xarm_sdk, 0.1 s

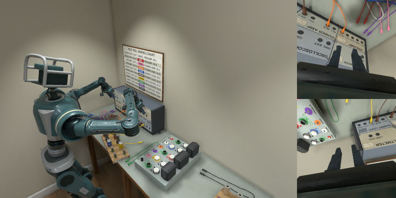R 529 -200 1114, 49 0 -87, 0 100 0, 28. L 545 284 1059, 45 13 -88, -29 96 -1, 29. Base. Camera -146 -1116 1779, 56 70 -44, 77 -64 -2
right.set_servo_cartesian([529.1, -200.3, 1113.8, 179.8, 29.6, 180.0])
right.set_gripper_position(213)
left.set_servo_cartesian([545.2, 284.2, 1058.5, -179.3, 27.9, -162.8])
left.set_gripper_position(220)
base.move(0.0, 0.0, 0.0)

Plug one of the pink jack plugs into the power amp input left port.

right.set_servo_cartesian([529.0, -200.4, 1113.8, 179.9, 29.6, 179.9])
left.set_servo_cartesian([539.4, 327.4, 1031.6, -179.6, 27.3, -154.5])
base.move(0.1, 0.1, 0.0)
